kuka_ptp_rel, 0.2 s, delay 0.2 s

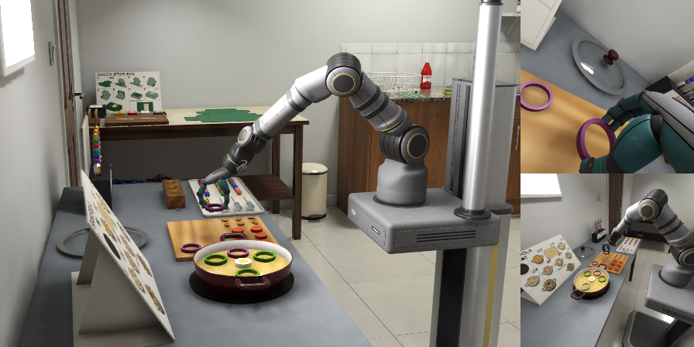R joints -15 40 -40 105 -106 -17 127, 546 -160 914, 0 0 -100, 91 -42 0, 48, tips 13 9 104, 18 70 105, 3 69 105. Torso joints 582. Base. Camera 782 1509 1424, -21 -95 -24, -98 21 0

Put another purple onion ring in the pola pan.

PTP_REL {A1 0.42, A2 0.30, A3 5.90, A4 -2.77, A5 7.81, A6 7.98, A7 -5.45}
GRIP(32.7)
